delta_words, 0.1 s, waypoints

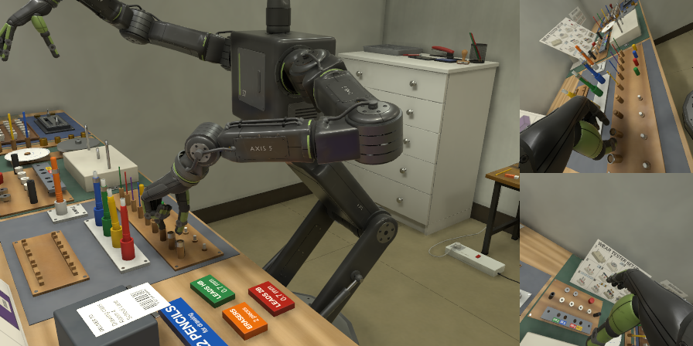R -579 150 1231, 0 100 0, -90 0 -44, 96, tips 15 -12 123, 21 106 124, 4 106 125, -13 107 122, -28 104 102. L -185 451 879, -1 100 0, 90 1 -43, 14, tips 15 -26 125, 15 -67 126, 7 -44 74, -10 -40 66, -22 -39 60. Base. Camera 505, 0 36 93, 100 0 0

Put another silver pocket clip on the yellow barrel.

R right 0 tipaway 0 L left 1 down 4 close 6t500494500i500506500m500501499r500500500l501499499 B500500500
